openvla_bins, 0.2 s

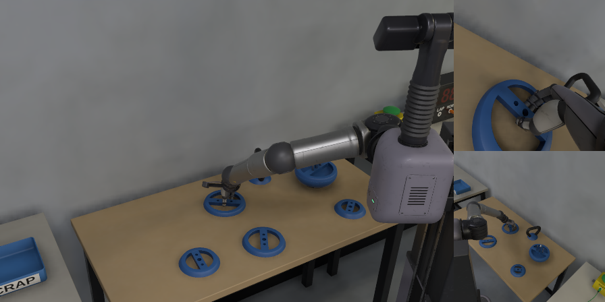R -8 180 1870, -13 85 51, 10 -51 86, 19, tips 13 24 104, 17 55 105, 3 56 105, -11 56 102. Base. Camera 1899, 1 -86 -51

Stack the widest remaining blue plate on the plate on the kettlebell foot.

128 128 128 128 128 128 11 128 128 128 128 127 128 129 127 128 129 128 128 128 128 128
